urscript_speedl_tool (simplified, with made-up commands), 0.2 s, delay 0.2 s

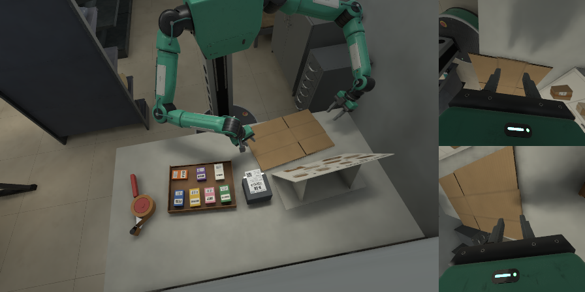R 91 971 598, 44 88 16, -83 47 -30, 35. L 552 974 758, -42 90 -14, 33 0 -94, 50. Base. Camera 1066, -6 86 51, 100 7 0

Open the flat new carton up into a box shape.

right: speedl(in_tool([0.001, 0.041, 0.091, 0.00, 0.00, 0.00]), a=5)
right: rq_move(173)
left: speedl(in_tool([0.025, -0.003, 0.095, -0.01, 0.64, 0.00]), a=5)
left: rq_move(139)
set_base([0.000, 0.000, 0.00])
